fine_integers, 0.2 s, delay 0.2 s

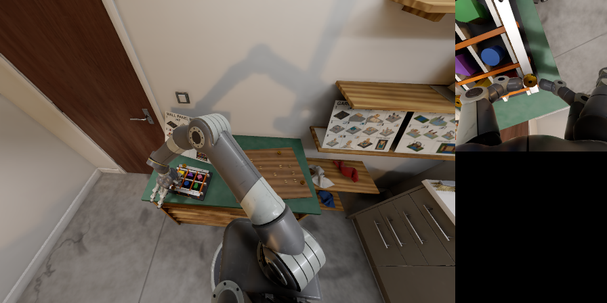R 367 532 922, -5 3 -100, -88 48 6, 28, tips 0 -27 157, 30 125 156, 0 25 160, -30 125 157. Base. Camera 14 164 1791, 60 6 -79, 9 -100 0
36686,53169,92217,15891,-26814,-792,2827,0,-2698,15744,3034,12502,15637,0,2460,16014,-3034,12483,15662,0,0,0

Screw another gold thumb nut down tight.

36755,53139,91782,15824,-26849,-800,1858,0,-2198,15744,3034,12569,15595,0,1960,16014,-3034,12475,15672,7,2,-2
